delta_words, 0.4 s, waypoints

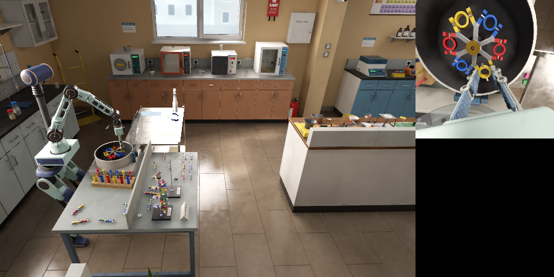R -720 1168 1864, 1 100 0, -40 0 92, 33. Base. Camera 1351, 1 51 86, 100 -1 0

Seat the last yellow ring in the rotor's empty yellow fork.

R left 1 down 9 ccw 12 close 6 B500500500
